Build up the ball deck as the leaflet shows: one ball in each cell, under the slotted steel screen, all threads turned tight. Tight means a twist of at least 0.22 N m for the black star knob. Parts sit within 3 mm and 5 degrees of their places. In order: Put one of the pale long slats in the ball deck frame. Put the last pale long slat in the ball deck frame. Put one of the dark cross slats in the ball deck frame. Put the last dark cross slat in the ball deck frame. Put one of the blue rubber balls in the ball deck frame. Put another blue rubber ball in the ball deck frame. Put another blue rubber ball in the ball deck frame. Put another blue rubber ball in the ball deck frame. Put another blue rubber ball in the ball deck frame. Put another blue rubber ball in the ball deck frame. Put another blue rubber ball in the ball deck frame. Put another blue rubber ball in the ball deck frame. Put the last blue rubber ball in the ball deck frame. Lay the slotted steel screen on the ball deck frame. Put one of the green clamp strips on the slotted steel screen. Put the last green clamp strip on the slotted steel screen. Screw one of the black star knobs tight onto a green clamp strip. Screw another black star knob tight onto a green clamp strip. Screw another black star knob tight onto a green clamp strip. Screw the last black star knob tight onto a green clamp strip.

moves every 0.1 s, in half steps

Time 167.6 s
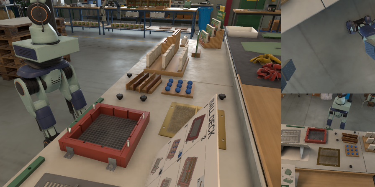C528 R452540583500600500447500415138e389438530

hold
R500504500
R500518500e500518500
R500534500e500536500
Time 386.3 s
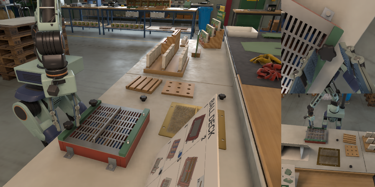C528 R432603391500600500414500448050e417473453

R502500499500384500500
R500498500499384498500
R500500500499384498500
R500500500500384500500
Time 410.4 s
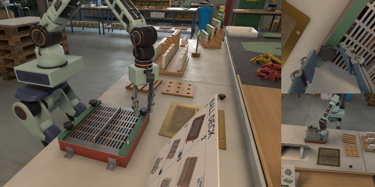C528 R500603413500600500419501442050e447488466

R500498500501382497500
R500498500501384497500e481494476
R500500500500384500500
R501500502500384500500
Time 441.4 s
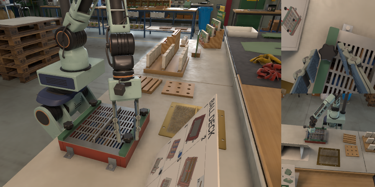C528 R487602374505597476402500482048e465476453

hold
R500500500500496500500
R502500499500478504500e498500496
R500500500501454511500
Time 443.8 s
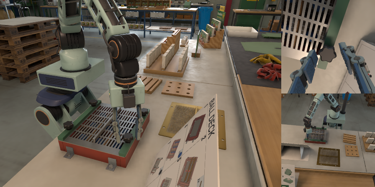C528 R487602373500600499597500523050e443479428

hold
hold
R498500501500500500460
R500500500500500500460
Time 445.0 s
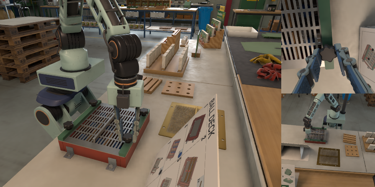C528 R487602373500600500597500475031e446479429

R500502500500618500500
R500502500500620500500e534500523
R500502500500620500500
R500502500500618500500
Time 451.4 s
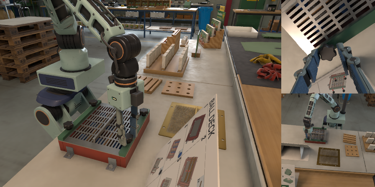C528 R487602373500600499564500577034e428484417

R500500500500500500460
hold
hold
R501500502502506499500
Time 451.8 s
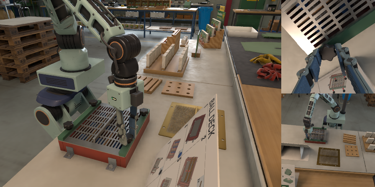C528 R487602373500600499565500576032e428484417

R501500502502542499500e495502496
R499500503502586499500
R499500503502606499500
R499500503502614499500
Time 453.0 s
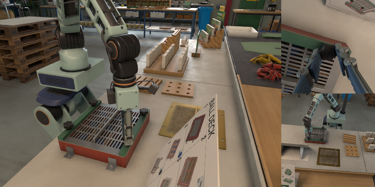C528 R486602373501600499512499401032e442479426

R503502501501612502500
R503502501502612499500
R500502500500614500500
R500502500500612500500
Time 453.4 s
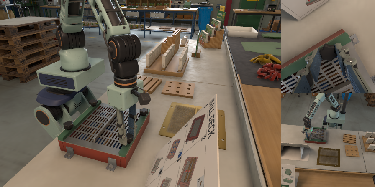C528 R487602373500600500435500424032e448478431

R500502500500610500500
R500502500500612500500
R499502498500612500500
R499502498500610500500
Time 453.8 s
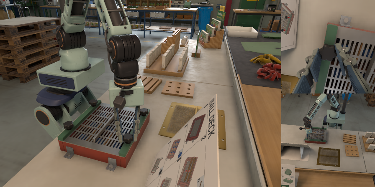C528 R487602373500600500400500498032e454479435

R497502499500612500500
R497504499500612500500
R497504499500614500500e523506515
R497504499498612501500
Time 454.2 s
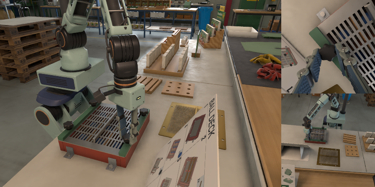C528 R487602373501600500432501574032e460480438

R495504498499610503500
R495504498501610502500
R496504500501592502500
R496504500501570502518
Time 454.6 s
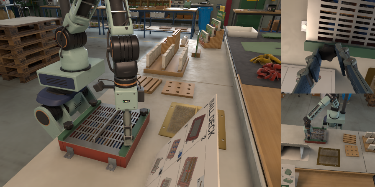C528 R487602373501600500500500600032e466482442

R496504500501538502500
R496502500501514502500
R497500499
hold
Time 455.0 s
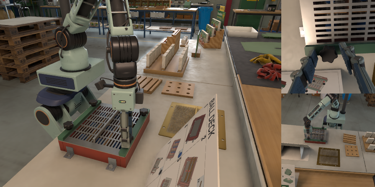C528 R487602373500600500511500599050e468483442

hold
R500500500500494500500
R501500502500456500500
R500500500500410500500
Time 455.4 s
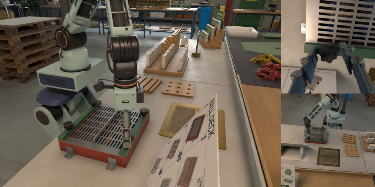C528 R487602373500600500488500599050e467482442

R500500500500390500500
R502500499499384498500
R502500499499384498500
R500500500500384500500
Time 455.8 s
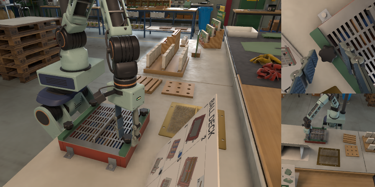C528 R487603373501600499416501555050e460480438

R500500500500384500500
R500498500500384500500
R500498500500382500500
R501500502500382500500
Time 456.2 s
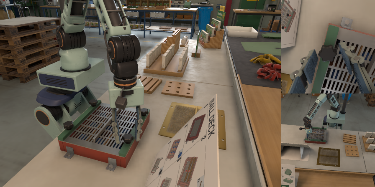C528 R487602373501600499405500470050e454479434

R500500500500384500500
R500500500500386500500
R502500499500384500500
R500500500500382500500
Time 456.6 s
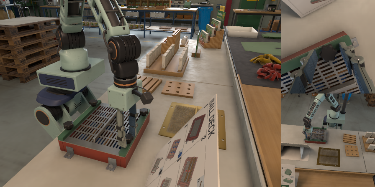C528 R487602373500600499462500408050e448479430

R500500500500382500500
R500500500500384500500
R500500500500384500500
R500500500500384500500
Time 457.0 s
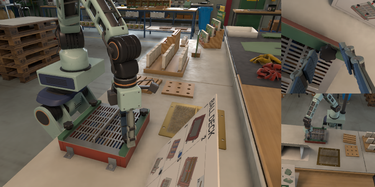C528 R487602373500600500547500412050e441479426

R500500500500382500500e465508475
R502500499499384498500
R502500499499386498500
R501500502500384500500
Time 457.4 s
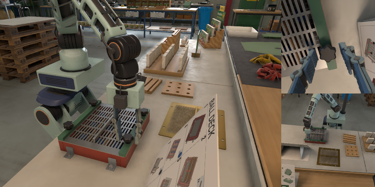C528 R487602373501600500598499480050e434481421

R500500500498384501500
R500500500497390499500
R500500500500428500500
R500500500500474500500
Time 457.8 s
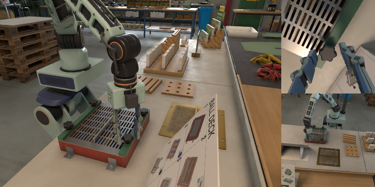C528 R487602373500600499590500543050e429484417

hold
hold
hold
hold
R500500500500500500460
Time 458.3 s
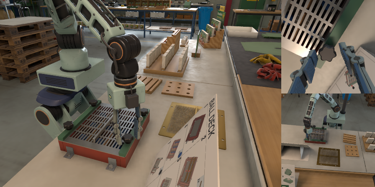C528 R487602373500600499590500543050e429484417

R500500500500500500460
R500500500500500500460
R500500500500500500460
hold
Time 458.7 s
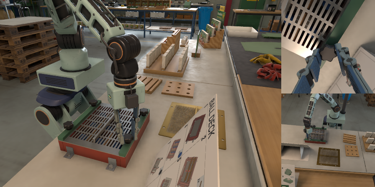C528 R486603373500600499590500543032e429484417

hold
R501500502502520499500
R500500500502566499500
R500500500502600499500
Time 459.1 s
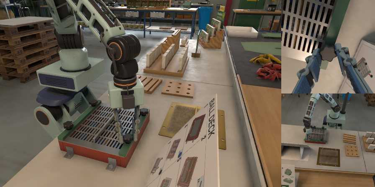C528 R486602373501600500599499512031e430483418

R501500502500610500500
R501500502500610500500
R501502502500610500500
R501502502501614502500
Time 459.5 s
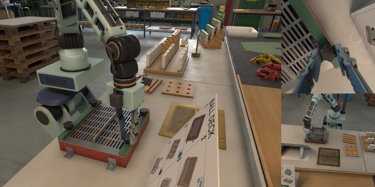C528 R486602373501600499575499434031e437480423

R500502500501610502500
R500502500502610499500
R500502500502612499500
R500502500503614501500
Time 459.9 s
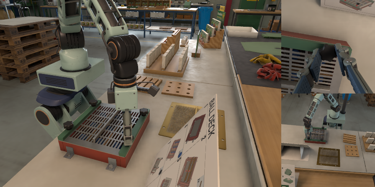C528 R487602373501600499501499400031e443479427

R500502500503612501500
R500502500502612499500e522500513
R500502500500612500500
R500502500500612500500
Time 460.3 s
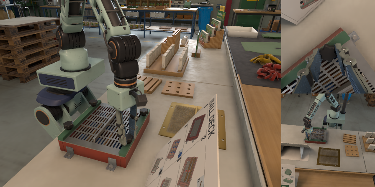C528 R487602373500600499425500433031e449479431

R497502499502610499500
R497502499502612499500
R497502499500614500500
R497502499500612500500
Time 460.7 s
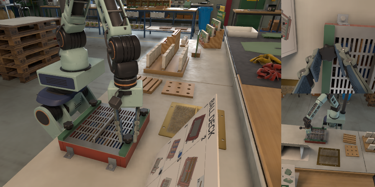C528 R487602373501600500401501511031e455479435

R497502499500614500500
R497502499500614500500
R496502500499612503500
R496502500499612503500
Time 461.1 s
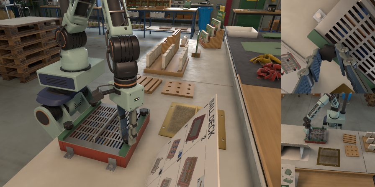C528 R487602373501600500443501582031e462480439

R496502500501610502500e525510514
R496502500501612502500
R496502500501612502500
R496502500501602502500
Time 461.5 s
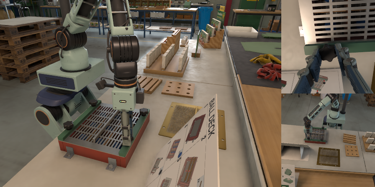C528 R487602373501600499523500597031e468483443

R496502500501584502500
R496502500501554502519
R496502500500526500500
hold
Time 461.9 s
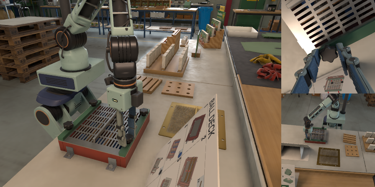C528 R487603373501600499555500584044e471484445

hold
hold
hold
R500500500501478502500
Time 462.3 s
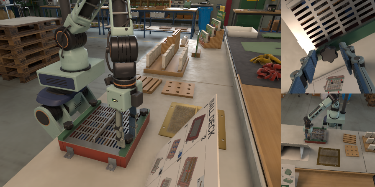C528 R487603373501600500553500585050e471484445

R500500500501430502500
R500500500500394500500
R500500500500382500500
R500500500500382500500
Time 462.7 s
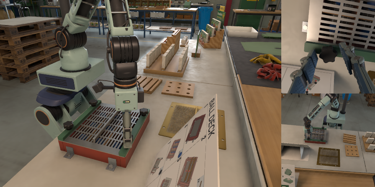C528 R487603373500600499479501598050e466482442

R500500500502380499500
R498500501502382499500
R500500500500382500500
R502500499500380500500
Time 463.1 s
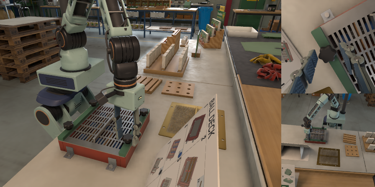C528 R486603373500600499410500544050e459480437

R502500499500382500500
R500498500500380500500
R501498502500382500500
R500500500502382499500
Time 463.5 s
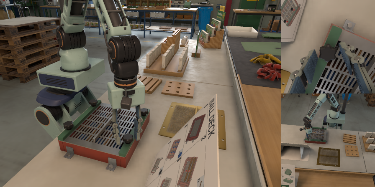C528 R487603373500600499410500457050e453479434

R500502500502382499500
R500500500500384500500
R500500500500384500500
R500500500500382500500
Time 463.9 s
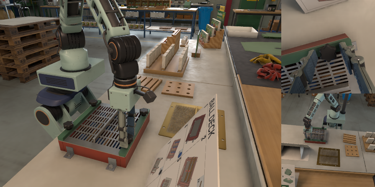C528 R486603373500600500477500403050e447479429

R500500500500380500500
R501500502500380500500
R500500500499380498500
R500500500499384498500e463508476
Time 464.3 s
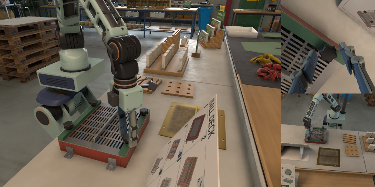C528 R486603373501600500562499422050e440480425

R500498500500380500500
R502500499500382500500
R502500499500382500500
R500500500499382498500
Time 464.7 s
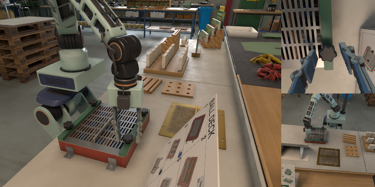C528 R487603373500600500600500499050e433482420

R500500500499382498500
R500500500498388501500
R500500500498402501500
R501500502500410500500e455530465
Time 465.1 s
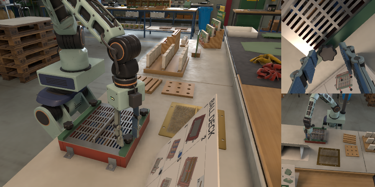C528 R487603373500600499569501572050e427485416

R500500500500438500500e449536461
R498500496499476498500
hold
R501500502500500500500
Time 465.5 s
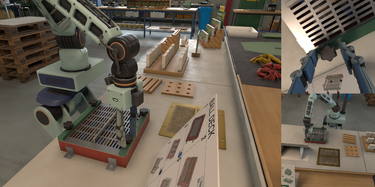C528 R486603373500600499554500584050e420490411

R500500500
R500500500502500499460
R500500500500500500460
R500500500500500500460
R500500500500500500461
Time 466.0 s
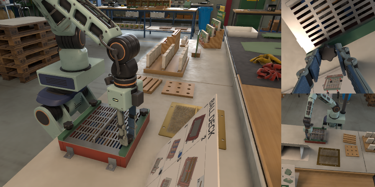C528 R486603373500600499554500584032e420490411

R500500500500502500500
R500500500500530500500e494506496
R500500500502576499500
R500500500502606499500
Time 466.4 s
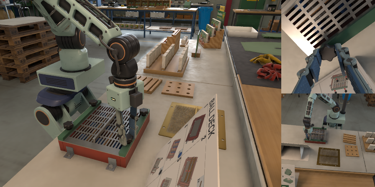C528 R486603373500600500574500567032e420490411

R501500502502614499500
R501502502500612500500
R501502502500612500500
R501502502502612499500
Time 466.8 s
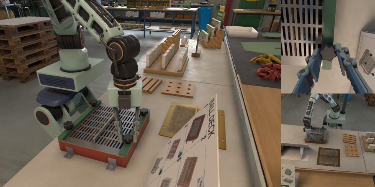C528 R486603373500600499599499488032e427485416

R501502502502614499500
R501502502501614502500
R501502502501614502500
R501502502503614501500
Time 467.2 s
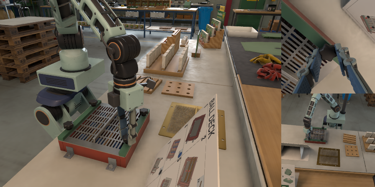C528 R486603373501600499554499416031e434481421

R501502502502612499500
R500502500502614499500
R500502500503612501500
R500502500503612501500e524498512
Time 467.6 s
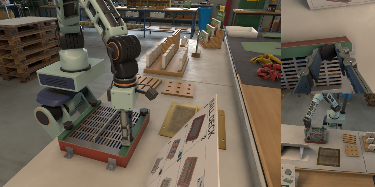C528 R486603373500600499472499404031e441479426

R500502500502612499500
R500504500502614499500
R500504500502614499500
R497504499500614500500
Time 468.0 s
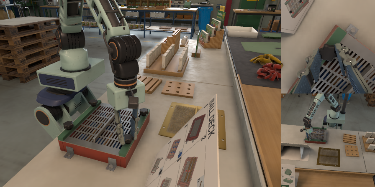C528 R487603373500600500410500457031e447479430

R497504499500616500500
R497504499500616500500
R497504499500614500500
R497504499500614500500
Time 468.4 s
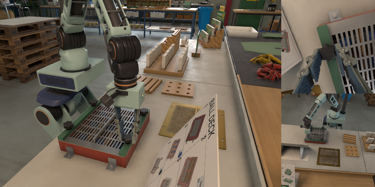C528 R487603373500600500409500542031e454479434

R496504500500612500500e522502513
R496504500500614500500
R496504500500614500500
R496504500501600502500
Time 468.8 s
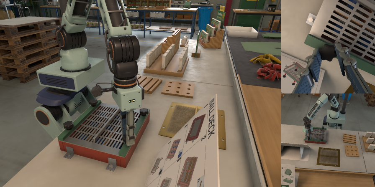C528 R487603373501600500471501596031e459480437

R496504500501582502500
R496504500501554502500
R496504500501526502500
hold
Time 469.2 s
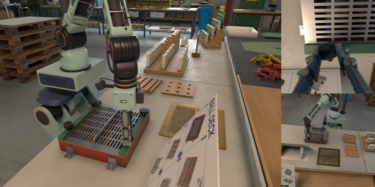C528 R487603373501600500509500600032e462481439

R496504500
R496504500500506500516
hold
hold
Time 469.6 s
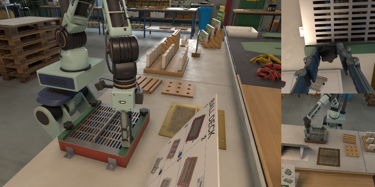C528 R486603373501600500511500599044e462481439

hold
hold
hold
R500478500
R500454500
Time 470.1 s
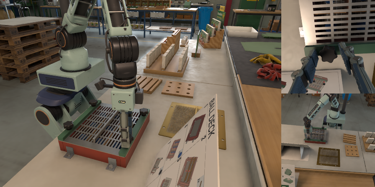C528 R486601373501600500512500599048e462480440

R498432501500498500500
R497422504501494502506
R495414507501484502500
R490412516500472500516
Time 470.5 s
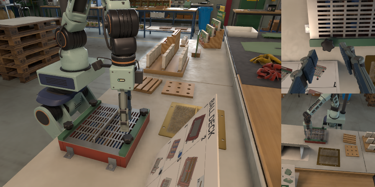C528 R486585374501600500506500600053e457474446

R482428527500456500500
R476452537501442502515
R474476540501434502500
R472490541501430502516
